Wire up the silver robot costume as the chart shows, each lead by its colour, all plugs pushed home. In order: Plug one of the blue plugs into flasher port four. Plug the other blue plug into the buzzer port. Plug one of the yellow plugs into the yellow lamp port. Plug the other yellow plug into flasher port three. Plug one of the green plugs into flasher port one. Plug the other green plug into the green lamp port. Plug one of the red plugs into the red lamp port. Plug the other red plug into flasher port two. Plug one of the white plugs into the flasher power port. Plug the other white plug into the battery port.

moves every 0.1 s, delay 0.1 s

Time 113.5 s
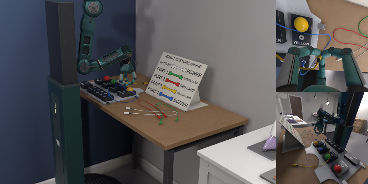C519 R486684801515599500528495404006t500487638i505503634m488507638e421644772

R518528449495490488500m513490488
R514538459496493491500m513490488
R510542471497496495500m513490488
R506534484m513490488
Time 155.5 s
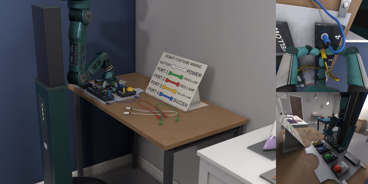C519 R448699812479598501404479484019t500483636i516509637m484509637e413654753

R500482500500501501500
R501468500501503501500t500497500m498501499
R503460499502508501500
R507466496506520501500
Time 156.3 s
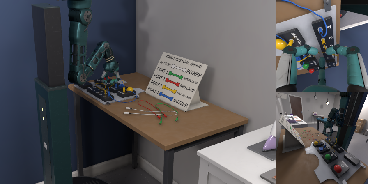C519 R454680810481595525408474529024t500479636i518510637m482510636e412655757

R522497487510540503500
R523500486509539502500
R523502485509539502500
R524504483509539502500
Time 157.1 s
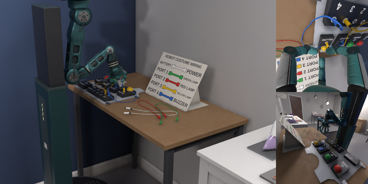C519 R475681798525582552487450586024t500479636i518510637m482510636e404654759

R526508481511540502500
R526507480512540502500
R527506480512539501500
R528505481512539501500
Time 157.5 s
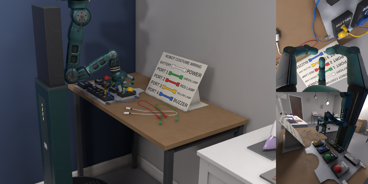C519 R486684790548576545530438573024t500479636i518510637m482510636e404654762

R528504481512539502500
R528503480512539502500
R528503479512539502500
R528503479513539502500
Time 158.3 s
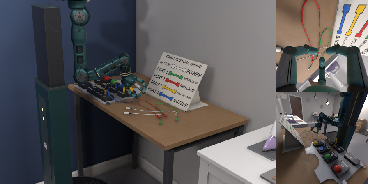C519 R510686772571571498569430481024t500479636i518510637m482510636e420656766

R529499477512539501500
R529498476513539500500
R529497476513539500500
R529497476512539500500
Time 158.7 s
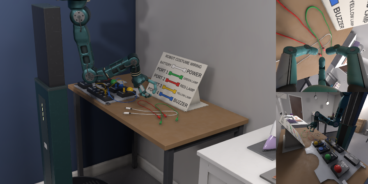C519 R523686761561574473545439435024t500479636i518510637m482510636e433655766

R530497477512539499500
R529497477513539499500
R529496477513539498500
R528497477512539498500
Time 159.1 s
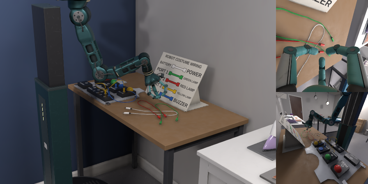C519 R535685751541581457500453412024t500479636i518510637m482510636e448651764

R528497477512539498500
R527498476512539498500
R527499476512539497500
R525502476511538497500
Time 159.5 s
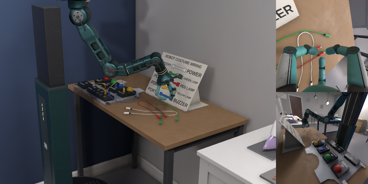C519 R546684741517588456449469420024t500479636i518510637m482510636e464644761

R523503478510535497500
R518504482508528497500
R514504487506521498500
R508504491504514498500
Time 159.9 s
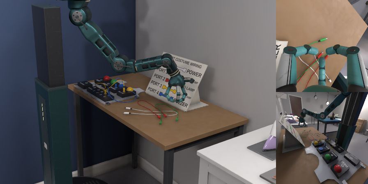C519 R555686732499594465415481452024t500479636i518510637m482510636e476635756

R505502494502509499500
R502502497501504499500
hold
R500501500500500500500
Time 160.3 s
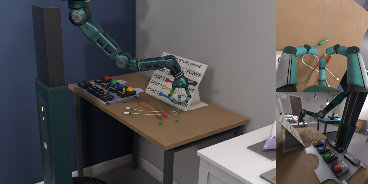C519 R558687729496595470408485465024t500479636i518510637m482510636e479631754

hold
hold
hold
R498508497500502500500
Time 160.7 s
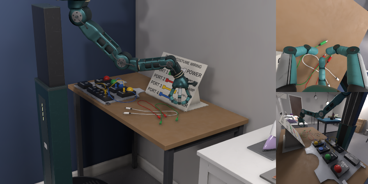C519 R558687729496595470408484465024t500479636i518510637m482510636e480631754

R496518494500504500500
R493530489500505500500
R493537486499506499500
R493537487499505499500
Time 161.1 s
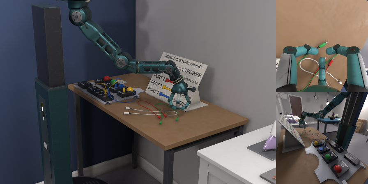C519 R556696726494595470406484470024t500479636i518510637m482510636e479631753

R495530490500504500500
R497520494
R499511497
R500505499
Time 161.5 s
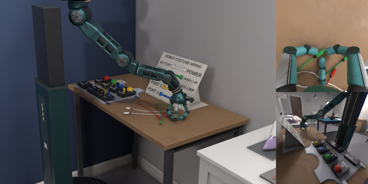C519 R554707722492595470405484475024t500479636i518510637m482510636e481629751

hold
hold
hold
Rt500500501
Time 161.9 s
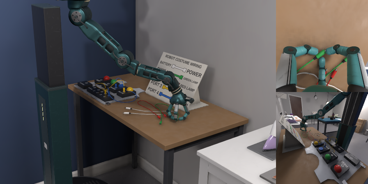C519 R554708722492595470404484475024t500479636i518510637m482510636e482628750

Rm500500501
R499501502
hold
R499501501500500500500
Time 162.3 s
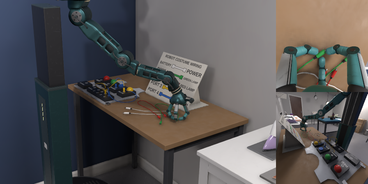C519 R554708723493595470404485475024t500480636i518510637m483510636e481628751

hold
hold
Rt500503500i497498500m502499500
Rt500505500i495497500m504498500
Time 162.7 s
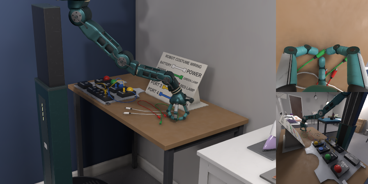C519 R554708723493595470404485475023t500480636i518510637m483510636e481629751

hold
Rt500504500i501500500m504498500
Rt500499500m504498500
Ri501501500m504498500
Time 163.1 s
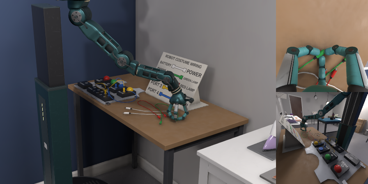C519 R554708722493595470404485475015t500485637i515509636m487507636e481629751

R500501501t500500499i499499499m501500499
Rt500504498i496497498m502499497
Ri495497498m503498497
hold
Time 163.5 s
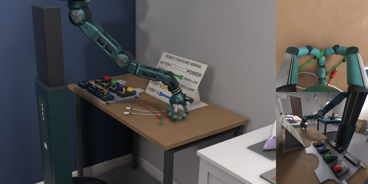C519 R554708723493595470404485475014t500485636i515509635m488507636e481629751

hold
R501488506501498500500t500503499m504497497
R501475514503496500500
R499462525505494500500
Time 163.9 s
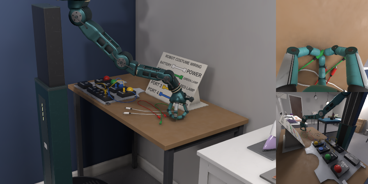C519 R554705725493595471405485473013t500485636i514508635m488507636e480630751

R494455535507492499500t500503498i497499498m505497497
R488456545508489498500
R482464550509487497500
R476474552510485496500
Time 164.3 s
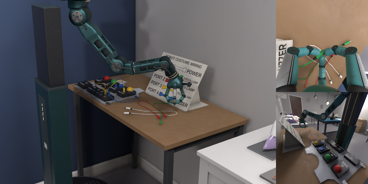C519 R551688740499598480409491459013t500485636i514508635m489507636e472637756

R470482553512483496500
R464489552512481496500
R460493551512480496500
R458496550511480496500i496499498
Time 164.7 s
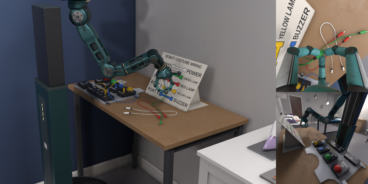C519 R538681763509600497422505437013t500485636i514508635m489507636e460646761

R457496549510480496500i496500498
R457495549509480496500i496500498
R458494550508481496500i496500498
R458493550506481497500i496500498
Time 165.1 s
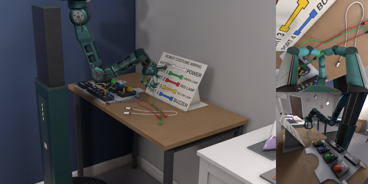C519 R520678784515598513444519419013t500485636i514508635m489507636e444652764

R457492549504481497500i496500498
R456491547503481497500i496500498
R453492545502480498500i496500498
R451493541501479500500i496500499m505496496
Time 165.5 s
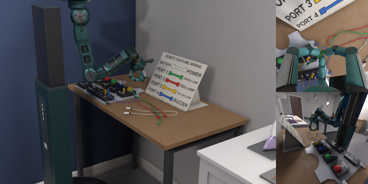C519 R502675804515596522469525408013t500485636i514508635m489507636e432655767

R448495538501477502500i496500499
R446498533500474503500i496500499
R444501528498472505500i496500498
R446504521497470506500i496500498
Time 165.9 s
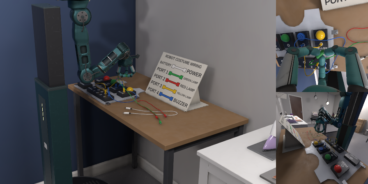C519 R479673819505597524502524403012t500485636i514508636m489507636e424656767

R447508515496469506500i496500498m505497496
R448511509495470506500i496500498
R448514505494470505500i496501498m505496496
R446518501494470504500i496501498
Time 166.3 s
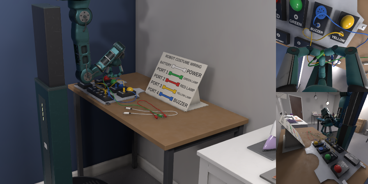C519 R456676824489598516542519411013t500485636i514508636m489507636e423656767

R444522498494470503500i496501498m505496496
R445526495494471501500i496501498m505496496
R450528493495473499500i496501498m505496496
R461526493495478499500i496501498m505496496
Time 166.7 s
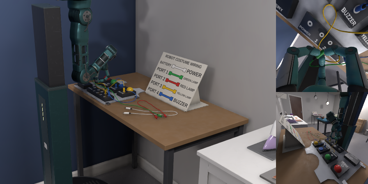C519 R431687822485599499578511438013t500485636i514508636m489507636e417656761

R473523495496484500500t500504498i496498498m505497497
R484518498498490500500
R491512499499493500500
R495506500t500503499i497498499m504498498
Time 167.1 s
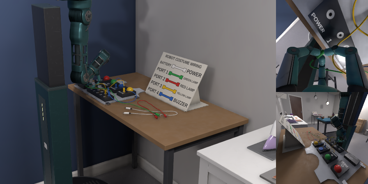C519 R423695820487599492587508452012t500486636i514508636m489507636e417655759

R498503500i497498498
R499501500500500500500
hold
hold
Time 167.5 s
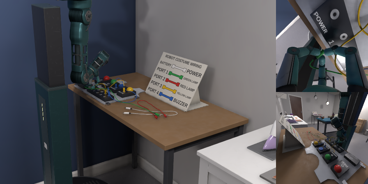C519 R422696820487599492588508454012t500486637i514508636m488507637e417655759

hold
R501505500t500505497i494497496m506496495
R502510500500499500500t500506496i493496495m508496494
R503512501
R505509503
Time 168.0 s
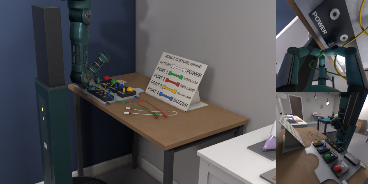C519 R423699820487599492589508455012t500486636i513508636m489507637e417655759

R507505504
R508501505500500499500
R509498506502500497500t500506496m508495494
R510496507504500495500t500507496i495497496m509495493
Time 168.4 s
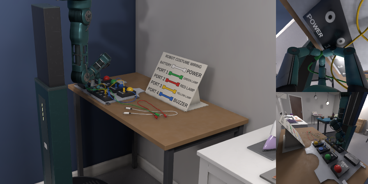C519 R425700821488599491589507455009t500486636i509505633m489507636e418656760

R510495507505500493500t500508495i496498498m511494492
R509495506505500492500t500509495m512493492
R505493504505500493500i498499499
R503489503503501495500t500510493i497498498
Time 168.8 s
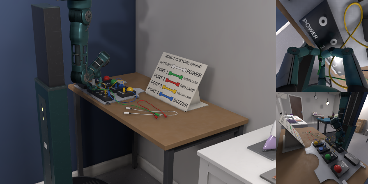C519 R428698823497600498589502455008t500485638i506504632m488507638e417655760

R504485504502503497500
R507484506501507499500
R509489508500514500500t500508495i500500501m510494493
R510494510500522500500
